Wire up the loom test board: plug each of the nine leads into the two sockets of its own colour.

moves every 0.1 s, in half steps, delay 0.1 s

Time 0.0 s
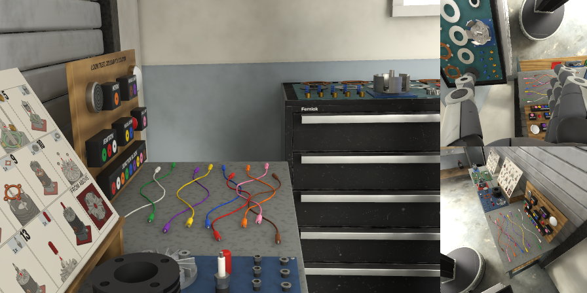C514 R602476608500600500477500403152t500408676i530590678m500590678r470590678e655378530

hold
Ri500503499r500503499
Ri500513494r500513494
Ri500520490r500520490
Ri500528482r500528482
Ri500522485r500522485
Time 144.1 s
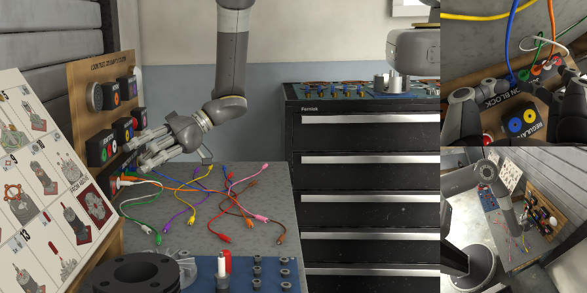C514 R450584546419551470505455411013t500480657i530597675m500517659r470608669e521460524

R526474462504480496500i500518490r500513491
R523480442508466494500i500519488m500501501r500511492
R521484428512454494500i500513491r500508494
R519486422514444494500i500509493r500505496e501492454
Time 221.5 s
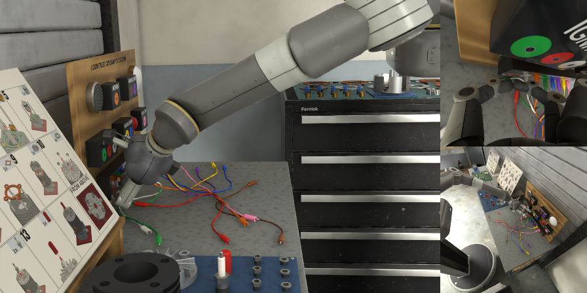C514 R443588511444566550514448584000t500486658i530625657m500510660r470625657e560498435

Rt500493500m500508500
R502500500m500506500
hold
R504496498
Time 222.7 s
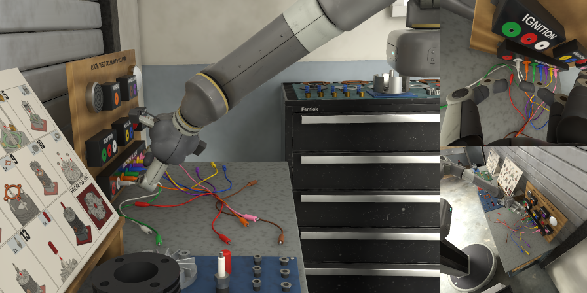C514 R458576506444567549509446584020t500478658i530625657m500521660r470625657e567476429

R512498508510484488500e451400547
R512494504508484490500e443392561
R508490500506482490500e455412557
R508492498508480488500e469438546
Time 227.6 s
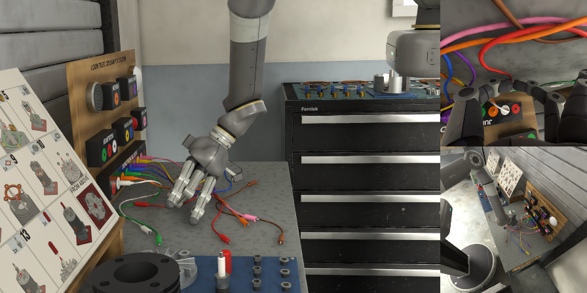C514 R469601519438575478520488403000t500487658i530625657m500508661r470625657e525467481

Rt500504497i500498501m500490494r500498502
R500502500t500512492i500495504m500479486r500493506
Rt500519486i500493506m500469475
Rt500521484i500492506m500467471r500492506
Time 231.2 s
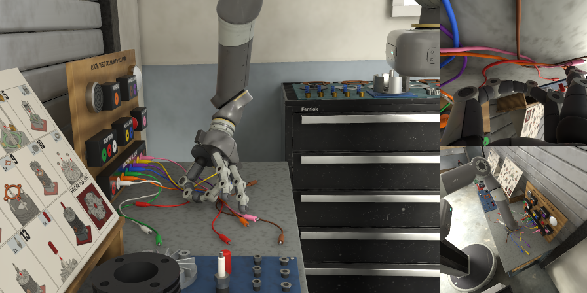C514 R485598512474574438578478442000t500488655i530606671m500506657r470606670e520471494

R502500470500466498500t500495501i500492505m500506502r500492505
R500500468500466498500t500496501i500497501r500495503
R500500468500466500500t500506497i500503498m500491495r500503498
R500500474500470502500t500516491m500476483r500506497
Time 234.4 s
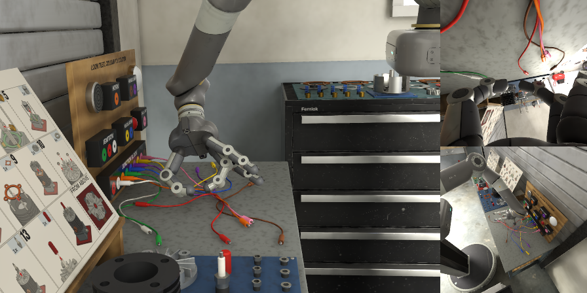C514 R486587498510574433597477489019t500478657i530624658m500520660r470625657e523469486

R498504506500504500500t500504501m500495500
R494506512500510500500
R488506516500520500500t500504500m500495500e498504506
R484506518498532498500t500504500m500497500
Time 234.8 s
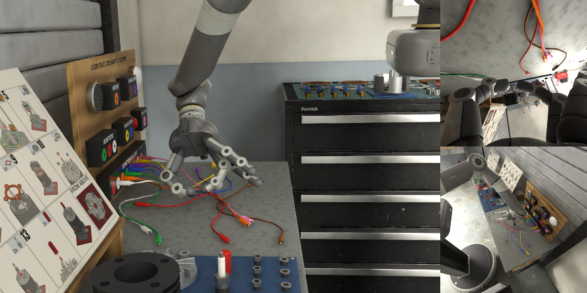C514 R485588500504574433595477481011t500481658i530624658m500515660r470625657e522469488

R480508518498546498500t500504497i500499501m500492496r500498502
R478508520498558498500t500502500i500501499m500499500r500501500
R478508522498564496500t500504497i500499501m500491496r500498502
R478508522498566496500t500500501i500501499m500503502r500500499e504478498
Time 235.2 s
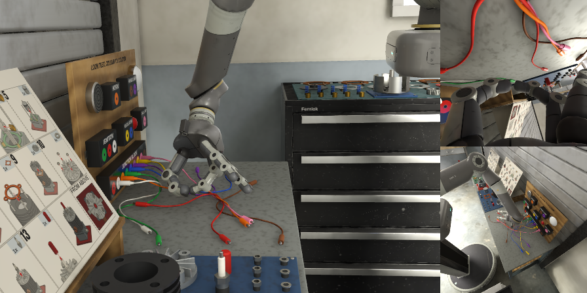C514 R479590504478573435579474444003t500484657i530624658m500511659r470625657e522465491

R478508520498566498500t500500501e506480490
R478506516498564498500r500503497e508478484
R480506514502558500500i500502498r500503497e510482478
R482508514504552502500r500503497e512486470
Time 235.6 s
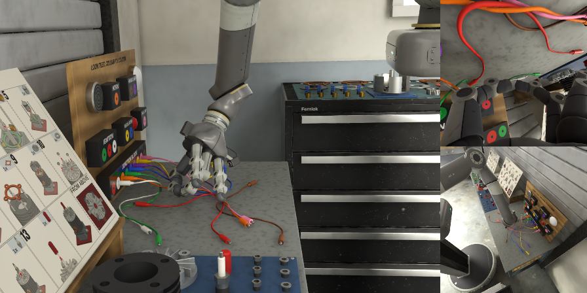C514 R474592509451573451544472414006t500484658i530623658m500513660r470621660e524461488

R484508510506546502500r500503497e514490464
R484508510506542502500r500503497e514494462
R484510508506538502500r500503497
R482510508506532502500
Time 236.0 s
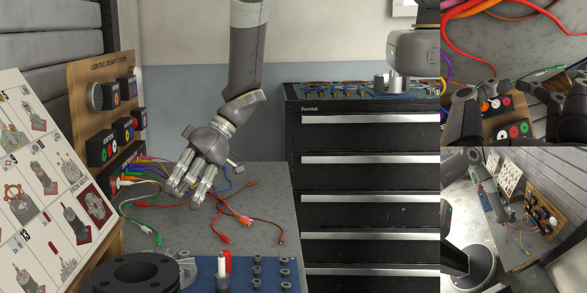C514 R470594512438573473513476404006t500484658i530623659m500513660r470619662e526459480

R484512508506524500500r500506495
R484516508506518500500r500507494
R484518506504510502500
R486520504504504502500
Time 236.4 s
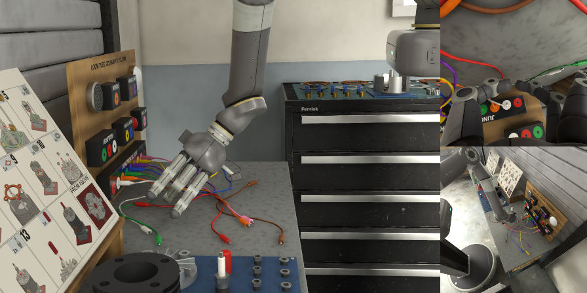C514 R466597514434574484500479402006t500484658i530623659m500513660r470624658e528462476

R490516504
R494510500
hold
hold
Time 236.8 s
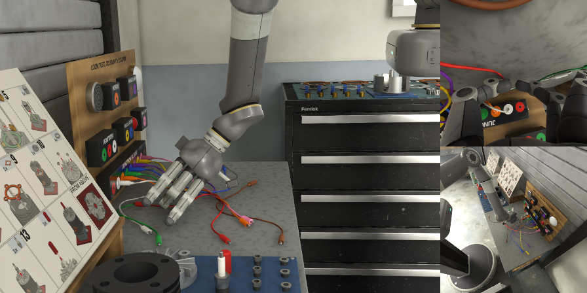C514 R465600514434574486499480402006t500484658i530623659m500513660r470625657e527465476

hold
R500502500
R500504500
R500504500
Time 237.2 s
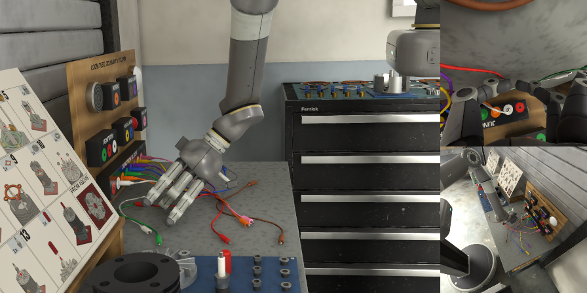C514 R465600514434574486499480402006t500484658i530623659m500513660r470625657e527465476

hold
hold
R502502496
R504502492500498498500
R506502488500496498500
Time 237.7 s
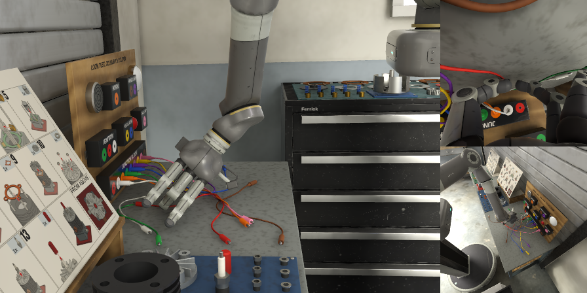C514 R465600514434574486499480402006t500484658i530623659m500513660r470625657e527465475

R508502484498496500500
R512502480498494500500
R514502474500492500500
R514502470500492500500e508502482
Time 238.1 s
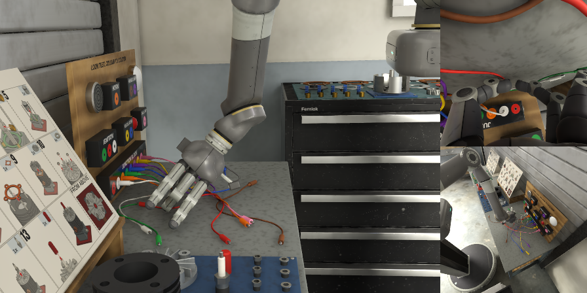C514 R467600510435574483503480402006t500484658i530623659m500513660r470625657e528464474

R516502468500492500500e510502478
R518502468500492500500
R520502468498490500500
R520502468498490500500
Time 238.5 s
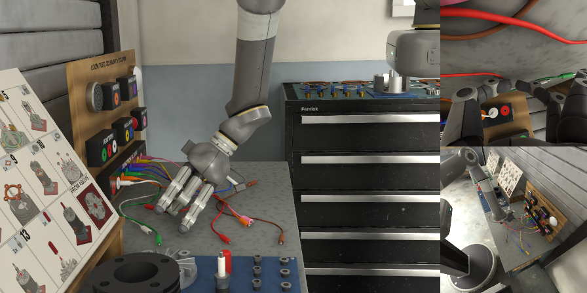C514 R470600503436574479509480402006t500484658i530623659m500513660r470625657e530464470

R520502470500492500500
R520502470500492500500
R520502470500490500500
R522502470500490500500
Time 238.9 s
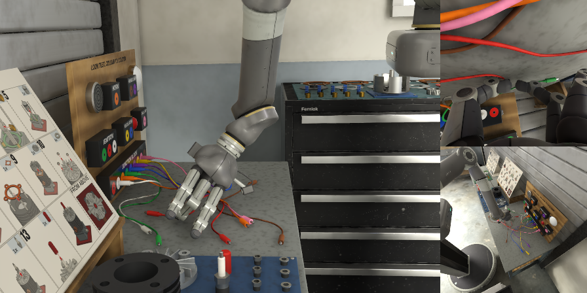C514 R475600497438574475516480403006t500484658i530623659m500513660r470625657e532463467

R522500470498492500500
R522500472498492500500
R522502472500490500500
R524502472500490500500
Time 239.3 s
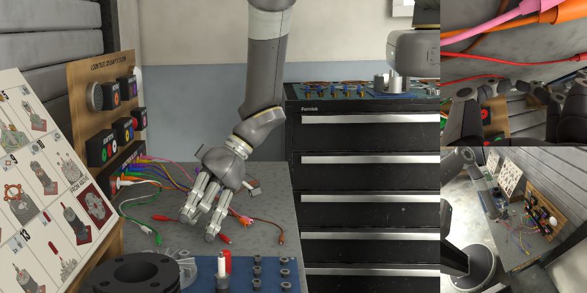C514 R480600491439574471522480405006t500484658i530623659m500513660r470625657e533463465

R524500474500492500500
R518500480498494500500e506502488
R510500488
R502498496500498500500
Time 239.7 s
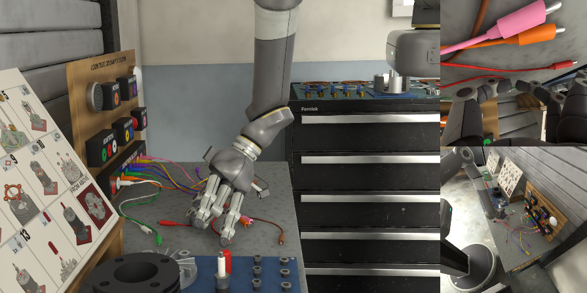C514 R484600486441574467527480406006t500484658i530623659m500513660r470625657e535462462

R498492500t500496500m500504500
R498478502t500494500m500505500
R500462504t500495500
R510452500
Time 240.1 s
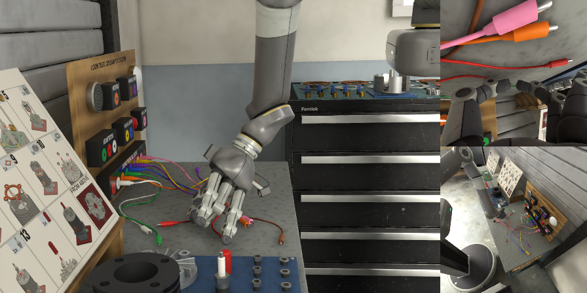C514 R484597486441574467528480406013t500481658i530623659m500517660r470625657e536458462

R520450494t500499500
R516466496
hold
hold
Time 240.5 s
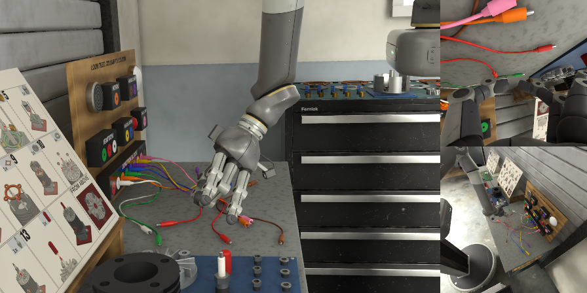C514 R487588485441574467528480406016t500479658i530623659m500518660r470625657e539451462

hold
R494500504498502498500m500501500
R488502508496506498500
R488502508488518494500
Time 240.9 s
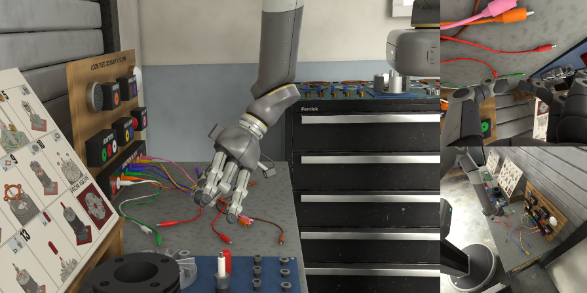C514 R486589486441574467527479406016t500479658i530623659m500519660r470625657e538451463

R492500506480534488500e494484522
R494500506470552482500e492474534
R496500506460564477500
R494500504456570477500
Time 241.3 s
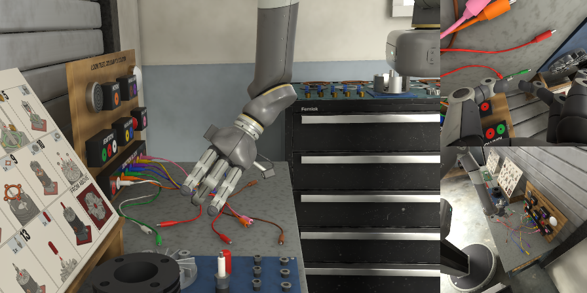C514 R484589487440574472494460408017t500479658i530623659m500519660r470625657e535445471

R494500506454574479500e487474552
R494500504452574481500
R494500502450574481500
R494502504450576483500
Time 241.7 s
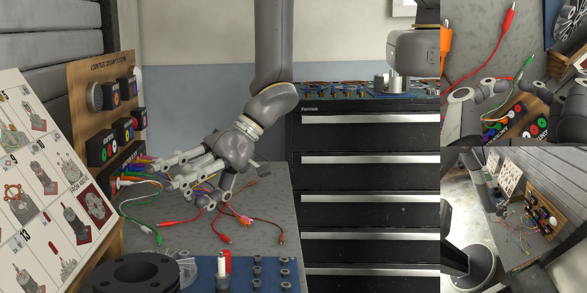C514 R483589488437575480443438447017t500479658i530623659m500519660r470625657e532440484

R494500504450576485500e489490550
R496500502450574487500
R494500504450574489500
R494500506450576491500
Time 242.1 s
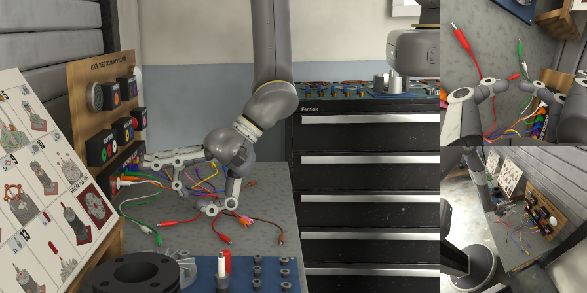C514 R481589489436576488424437514017t500479658i530623659m500519660r470625657e530438496

R494500504450576493500
R494502502450574497500
R492502504450572499500e489512544
R494502506454566499500
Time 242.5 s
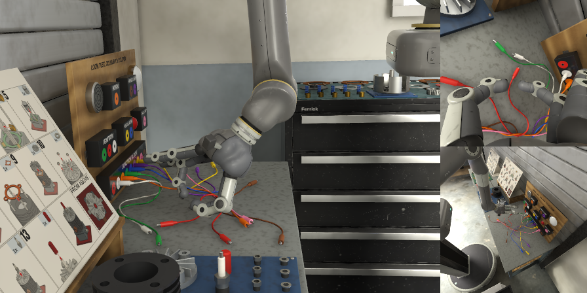C514 R480590490434575497449458575017t500479658i530623659m500519660r470625657e528440506

R494500504460556499500
R496500502468546502500
R494500504476536502500
R494500504486520502500
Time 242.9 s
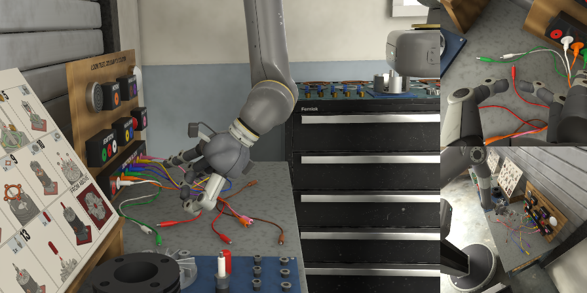C514 R479590491434575503486483598017t500479658i530623659m500519660r470625657e526442513

R494502506494510500500
hold
R498500500
hold
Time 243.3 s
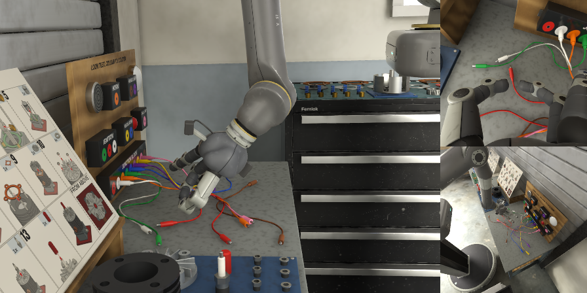C514 R477590492434575505493488599017t500479658i530623659m500519660r470625657e526442514

hold
R496506500
R488512500
R478516500
R472518498
